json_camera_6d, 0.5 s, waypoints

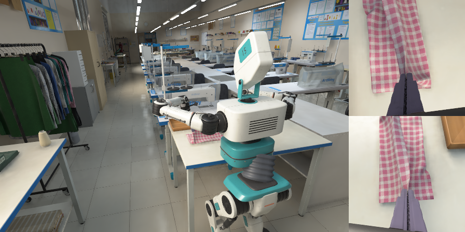R 436 39 1531, -39 87 30, 0 -32 95, 2. L 144 107 1469, 33 87 36, 20 31 -93, 2. Base. Camera 743, -5 -93 -37
{"right": {"position": [0.436, 0.039, 1.531], "rotation": [-0.922, -0.365, -0.127, -0.002, -0.323, 0.946], "gripper": 0.002}, "left": {"position": [0.144, 0.107, 1.469], "rotation": [0.924, -0.375, 0.068, 0.195, 0.314, -0.929], "gripper": 0.002}, "base": [0.000, 0.000, 0.000]}

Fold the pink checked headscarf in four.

{"right": {"position": [0.429, 0.063, 1.583], "rotation": [-0.936, -0.351, -0.018, 0.106, -0.333, 0.937], "gripper": 0.000}, "left": {"position": [0.139, 0.124, 1.510], "rotation": [0.927, -0.369, 0.068, 0.200, 0.332, -0.922], "gripper": 0.000}, "base": [0.000, 0.000, 0.000]}
